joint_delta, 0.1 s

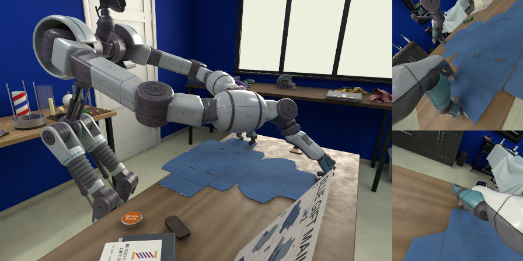R joints 95 18 -72 52 40 -66 72, 1007 -125 12, 0 17 -99, 86 -51 -8, 0, tips 83 118 98, 34 101 129, 7 107 138. L joints 91 50 -82 99 68 -40 6, 760 139 6, 5 -5 -100, -70 71 -7, 32, tips 18 -22 135, 24 -95 140, 9 -55 93. Torso joints 440. Base. Camera 853 -1025 461, -27 90 -33, 96 29 1

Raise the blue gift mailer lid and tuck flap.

R509501507506506483495500t500501500m500495500 L497486490480499488497513t502504501i498483505m500500500 T499 B500500500
